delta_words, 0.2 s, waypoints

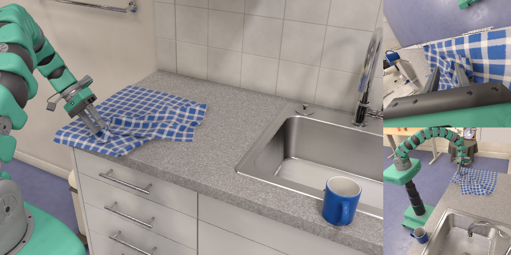R -304 666 1118, 58 75 -32, -65 66 38, 36. Camera 713, 0 51 86, 100 1 0

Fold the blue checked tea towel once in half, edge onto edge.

R right 9 up 32 away 5 tipaway 3 cw 3 tipleft 2
